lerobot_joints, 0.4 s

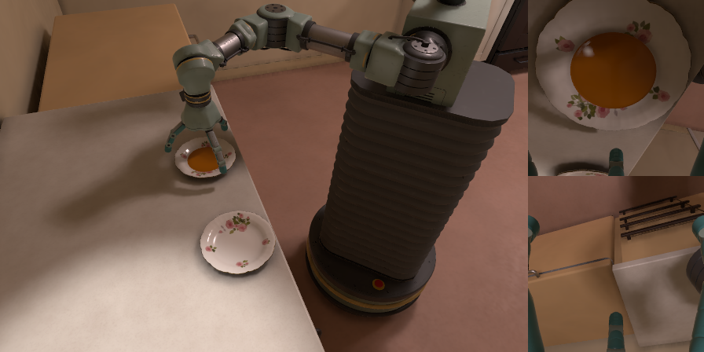R joints 123 4 -83 70 -113 138 110, 452 31 1237, 0 0 -100, 0 100 0, 142, tips 0 -82 147, 71 41 147, -71 41 147. L joints 92 -7 90 91 -57 -110 42, 471 472 951, 0 0 -100, 0 -100 0, 142, tips 0 95 138, 83 -47 138, -83 -48 138. Torso joints 347. Camera 15 1051 1586, 31 -63 -71, -89 -45 1
{"right_j1.pos": 123.3, "right_j2.pos": 3.7, "right_j3.pos": -83.5, "right_j4.pos": 70.0, "right_j5.pos": -113.1, "right_j6.pos": 138.2, "right_j7.pos": 110.4, "right_grip.pos": 100, "right_thumb_x.pos": 0.0, "right_thumb_y.pos": -81.8, "right_thumb_z.pos": 146.7, "right_index_x.pos": 70.7, "right_index_y.pos": 40.8, "right_index_z.pos": 146.7, "right_middle_x.pos": -70.7, "right_middle_y.pos": 40.8, "right_middle_z.pos": 146.7, "left_j1.pos": 92.5, "left_j2.pos": -7.4, "left_j3.pos": 89.9, "left_j4.pos": 91.0, "left_j5.pos": -56.8, "left_j6.pos": -110.1, "left_j7.pos": 41.8, "left_grip.pos": 100, "left_thumb_x.pos": 0.0, "left_thumb_y.pos": 95.2, "left_thumb_z.pos": 138.1, "left_index_x.pos": 82.5, "left_index_y.pos": -47.5, "left_index_z.pos": 138.2, "left_middle_x.pos": -83.1, "left_middle_y.pos": -47.6, "left_middle_z.pos": 138.0, "t1.pos": 347.4}

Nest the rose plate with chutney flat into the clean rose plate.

{"right_j1.pos": 123.3, "right_j2.pos": 3.8, "right_j3.pos": -83.5, "right_j4.pos": 70.1, "right_j5.pos": -113.1, "right_j6.pos": 138.2, "right_j7.pos": 110.4, "right_grip.pos": 100, "right_thumb_x.pos": 0.0, "right_thumb_y.pos": -81.8, "right_thumb_z.pos": 146.7, "right_index_x.pos": 70.7, "right_index_y.pos": 40.8, "right_index_z.pos": 146.8, "right_middle_x.pos": -70.7, "right_middle_y.pos": 40.8, "right_middle_z.pos": 146.8, "left_j1.pos": 89.9, "left_j2.pos": -7.3, "left_j3.pos": 91.0, "left_j4.pos": 90.9, "left_j5.pos": -55.1, "left_j6.pos": -108.1, "left_j7.pos": 40.8, "left_grip.pos": 100, "left_thumb_x.pos": 0.0, "left_thumb_y.pos": 86.2, "left_thumb_z.pos": 142.7, "left_index_x.pos": 69.6, "left_index_y.pos": -39.7, "left_index_z.pos": 144.9, "left_middle_x.pos": -67.9, "left_middle_y.pos": -39.4, "left_middle_z.pos": 145.6, "t1.pos": 347.4}
